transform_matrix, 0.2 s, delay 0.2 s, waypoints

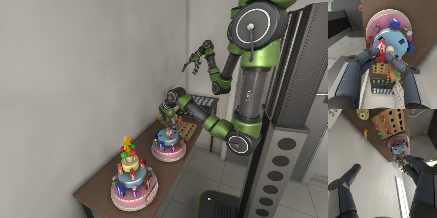R 409 -439 1262, 31 53 -79, -87 50 0, 100, tips 0 -59 146, 12 58 147, -12 58 147. L 426 32 1034, -3 -20 -98, 99 -15 0, 9, tips 0 13 145, 12 -13 146, -12 -13 147. Base. Camera 172 773 1514, 32 -85 -42, -94 -34 -5
right matrix: -0.394 -0.867 0.306 0.409 -0.682 0.499 0.534 -0.439 -0.616 0.002 -0.788 1.262; gripper: 0.100; thumb: 0.000 -0.059 0.146; index: 0.012 0.058 0.147; middle: -0.012 0.058 0.147
left matrix: 0.145 0.989 -0.034 0.426 0.968 -0.149 -0.201 0.032 -0.204 -0.004 -0.979 1.034; gripper: 0.009; thumb: 0.000 0.013 0.145; index: 0.012 -0.013 0.146; middle: -0.012 -0.013 0.147
base: 0.000 0.000 0.000

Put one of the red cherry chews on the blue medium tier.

right matrix: -0.394 -0.866 0.310 0.410 -0.683 0.501 0.532 -0.440 -0.615 -0.002 -0.788 1.262; thumb: 0.000 -0.060 0.146
left matrix: 0.143 0.989 -0.033 0.426 0.968 -0.146 -0.202 0.034 -0.204 -0.003 -0.979 1.022; gripper: 0.000; thumb: 0.000 0.004 0.141; index: 0.012 -0.007 0.144; middle: -0.012 -0.005 0.144
